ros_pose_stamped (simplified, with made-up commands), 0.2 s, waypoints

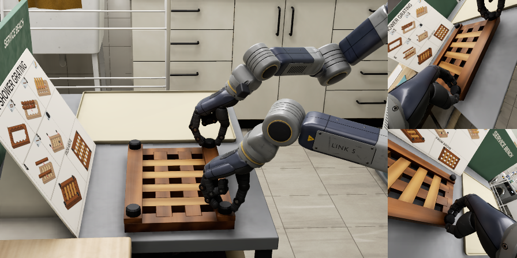R 607 -150 930, 0 0 -100, 96 -29 0, 23, tips 14 27 124, 24 65 125, 6 66 125, -10 41 57, -22 41 52. L 605 154 932, 0 0 -100, -83 55 0, 23, tips 15 -28 124, 23 -66 125, 7 -66 125, -10 -41 57, -22 -41 52. Base. Camera 758 1162 1545, -8 -91 -41, -100 8 2
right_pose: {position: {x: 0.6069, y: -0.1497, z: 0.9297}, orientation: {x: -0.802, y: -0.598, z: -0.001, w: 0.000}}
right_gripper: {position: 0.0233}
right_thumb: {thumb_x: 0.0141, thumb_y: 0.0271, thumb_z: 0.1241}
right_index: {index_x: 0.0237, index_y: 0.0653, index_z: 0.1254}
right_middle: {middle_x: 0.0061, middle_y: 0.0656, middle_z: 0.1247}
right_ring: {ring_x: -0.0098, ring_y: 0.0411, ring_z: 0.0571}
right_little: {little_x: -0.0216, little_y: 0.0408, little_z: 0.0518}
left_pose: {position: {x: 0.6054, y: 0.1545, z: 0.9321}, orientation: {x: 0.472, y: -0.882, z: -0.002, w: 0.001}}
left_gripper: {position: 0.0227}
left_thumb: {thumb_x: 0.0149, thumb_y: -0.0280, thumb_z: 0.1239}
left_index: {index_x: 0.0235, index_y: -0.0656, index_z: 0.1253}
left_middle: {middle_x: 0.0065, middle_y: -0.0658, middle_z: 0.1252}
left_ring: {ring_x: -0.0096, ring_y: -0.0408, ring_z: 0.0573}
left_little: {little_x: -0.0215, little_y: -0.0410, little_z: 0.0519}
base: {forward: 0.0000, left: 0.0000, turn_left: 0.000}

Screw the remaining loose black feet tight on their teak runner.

right_pose: {position: {x: 0.6068, y: -0.1492, z: 0.9301}, orientation: {x: -0.910, y: -0.414, z: 0.003, w: -0.002}}
right_gripper: {position: 0.0085}
right_thumb: {thumb_x: 0.0169, thumb_y: 0.0382, thumb_z: 0.1220}
right_index: {index_x: 0.0227, index_y: 0.0588, index_z: 0.1235}
right_middle: {middle_x: 0.0061, middle_y: 0.0610, middle_z: 0.1229}
right_ring: {ring_x: -0.0106, ring_y: 0.0418, ring_z: 0.0566}
right_little: {little_x: -0.0213, little_y: 0.0406, little_z: 0.0517}
left_pose: {position: {x: 0.6055, y: 0.1549, z: 0.9324}, orientation: {x: 0.278, y: -0.961, z: -0.002, w: 0.001}}
left_gripper: {position: 0.0078}
left_thumb: {thumb_x: 0.0155, thumb_y: -0.0376, thumb_z: 0.1220}
left_index: {index_x: 0.0227, index_y: -0.0601, index_z: 0.1240}
left_middle: {middle_x: 0.0065, middle_y: -0.0610, middle_z: 0.1238}
left_ring: {ring_x: -0.0097, ring_y: -0.0408, ring_z: 0.0572}
left_little: {little_x: -0.0214, little_y: -0.0416, little_z: 0.0506}
base: {forward: -0.0002, left: 0.0000, turn_left: 0.000}
